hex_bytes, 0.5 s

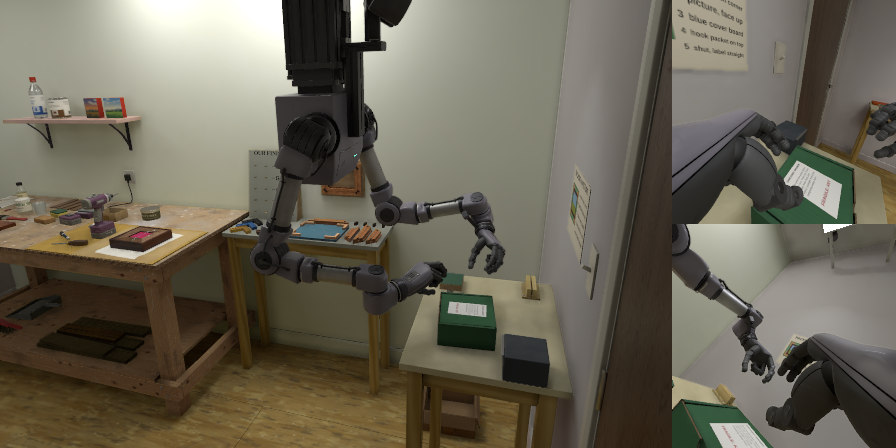R 276 621 1258, 75 53 40, 47 -85 25, 44, tips 15 17 124, 23 76 126, 5 76 125, -11 40 66, -27 38 59. L 438 626 1369, -51 72 -48, -54 16 82, 52, tips 15 -13 125, 24 -80 125, 5 -80 125, -11 -40 66, -27 -38 60. Base. Camera 811, -1 32 95, 100 4 0

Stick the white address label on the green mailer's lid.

done
